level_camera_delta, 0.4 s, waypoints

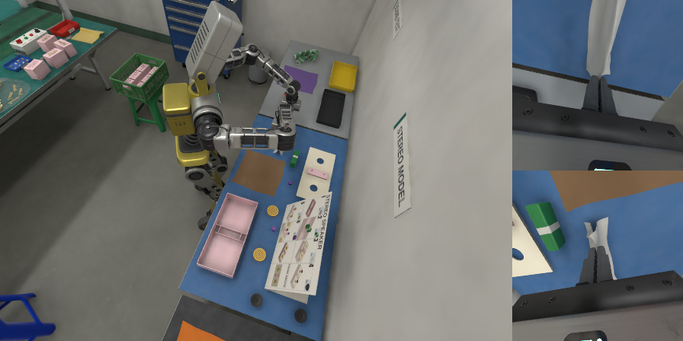R 226 1035 881, 8 100 -2, -94 8 33, 2. L 288 1035 1060, 8 100 -3, -94 9 33, 2. Base. Camera 1932, 7 84 53, 100 -8 0

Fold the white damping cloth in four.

R450532518494500485498 L450532518495500485498 B500500500
